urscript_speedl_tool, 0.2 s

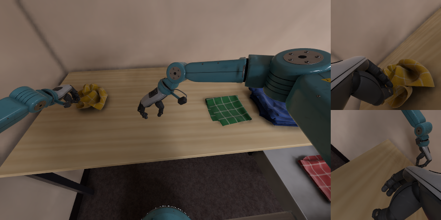R -57 427 346, 0 100 0, -100 0 -10, 42, tips 15 18 124, 21 75 125, 4 76 125. L -449 444 454, -3 96 28, 12 29 -95, 0, tips 15 -44 122, 21 -56 125, 4 -52 123. Base. Head -6 49. Camera 1329, 0 75 66, 100 0 0

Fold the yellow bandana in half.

speedl(in_tool([0.000, 0.000, 0.000, 0.00, 0.00, 0.00]), a=5) # right
rq_move(144) # right
set_thumb([0.000, 0.000, 0.000]) # right
set_index([0.000, 0.000, 0.000]) # right
set_middle([0.000, 0.000, 0.000]) # right
speedl(in_tool([0.017, -0.020, -0.051, 0.15, 0.00, 0.03]), a=5) # left
rq_move(255) # left
set_thumb([0.000, 0.000, 0.000]) # left
set_index([0.000, 0.000, 0.000]) # left
set_middle([0.000, 0.000, 0.000]) # left
set_base([0.000, 0.000, 0.00])
set_head([0.00, 0.00])
